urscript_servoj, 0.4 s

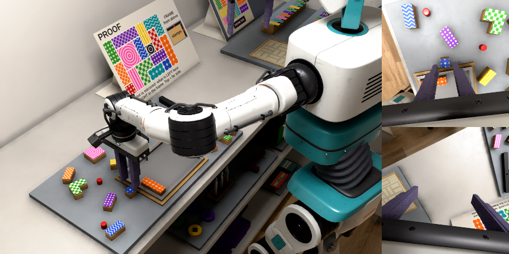R joints 104 20 -84 80 101 -103 76, 498 -82 263, 1 1 -100, 26 97 1, 128. L joints 43 107 -61 109 97 -70 -73, 288 545 78, 0 0 -100, 97 23 0, 34. Torso joints 372. Base. Camera -518 945 992, 61 -47 -63, -61 -79 0
servoj([1.8126, 0.3552, -1.4586, 1.3933, 1.7550, -1.7896, 1.3351]) # right
rq_move(0) # right
servoj([0.7424, 1.8745, -1.0705, 1.8977, 1.6941, -1.2179, -1.2723]) # left
rq_move(187) # left
set_torso([0.372])
set_base([0.000, 0.000, 0.0000])

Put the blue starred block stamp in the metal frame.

servoj([0.7412, 1.8715, -1.0722, 1.8936, 1.6924, -1.2157, -1.3123]) # left
set_base([0.000, 0.000, 0.0001])
